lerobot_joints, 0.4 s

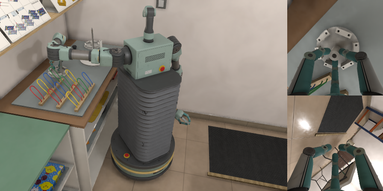R joints 18 28 -127 64 -139 76 10, -90 -395 356, -62 -54 -57, -38 -42 82, 22, tips 0 -19 146, 16 10 147, -16 10 147. L joints 99 65 -106 91 -128 97 -53, 507 492 819, 10 18 -98, 65 -76 -7, 26, tips 0 20 147, 19 -11 147, -18 -11 147. Torso joints 241. Base. Camera -1172 782 1781, 67 -43 -60, -51 -86 5
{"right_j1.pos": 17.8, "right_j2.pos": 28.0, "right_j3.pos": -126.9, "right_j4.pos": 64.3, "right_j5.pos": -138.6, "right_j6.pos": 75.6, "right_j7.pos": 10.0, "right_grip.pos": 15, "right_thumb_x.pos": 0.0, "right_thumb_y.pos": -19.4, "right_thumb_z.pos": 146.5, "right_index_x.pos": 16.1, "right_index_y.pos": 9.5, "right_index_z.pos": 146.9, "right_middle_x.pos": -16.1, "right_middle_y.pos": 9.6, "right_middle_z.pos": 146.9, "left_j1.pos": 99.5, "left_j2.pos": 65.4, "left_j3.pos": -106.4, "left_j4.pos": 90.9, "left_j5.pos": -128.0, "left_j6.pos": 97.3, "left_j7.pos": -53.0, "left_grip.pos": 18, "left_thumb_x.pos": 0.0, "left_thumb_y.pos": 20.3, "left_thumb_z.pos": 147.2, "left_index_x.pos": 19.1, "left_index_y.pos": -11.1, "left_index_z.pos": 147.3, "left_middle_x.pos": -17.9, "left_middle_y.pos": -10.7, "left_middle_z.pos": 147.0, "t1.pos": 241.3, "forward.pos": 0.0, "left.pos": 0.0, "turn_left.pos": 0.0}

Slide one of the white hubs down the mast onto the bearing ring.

{"right_j1.pos": 17.8, "right_j2.pos": 28.0, "right_j3.pos": -126.9, "right_j4.pos": 64.3, "right_j5.pos": -138.6, "right_j6.pos": 75.5, "right_j7.pos": 10.0, "right_grip.pos": 16, "right_thumb_x.pos": 0.0, "right_thumb_y.pos": -19.3, "right_thumb_z.pos": 146.4, "right_index_x.pos": 16.8, "right_index_y.pos": 9.6, "right_index_z.pos": 146.8, "right_middle_x.pos": -16.9, "right_middle_y.pos": 9.7, "right_middle_z.pos": 146.8, "left_j1.pos": 101.7, "left_j2.pos": 65.3, "left_j3.pos": -106.6, "left_j4.pos": 91.9, "left_j5.pos": -128.0, "left_j6.pos": 99.7, "left_j7.pos": -54.9, "left_grip.pos": 6, "left_thumb_x.pos": 0.0, "left_thumb_y.pos": 4.4, "left_thumb_z.pos": 139.5, "left_index_x.pos": -2.0, "left_index_y.pos": 1.0, "left_index_z.pos": 135.6, "left_middle_x.pos": 0.8, "left_middle_y.pos": -0.2, "left_middle_z.pos": 136.8, "t1.pos": 241.2, "forward.pos": 0.0, "left.pos": 0.1, "turn_left.pos": 0.0}
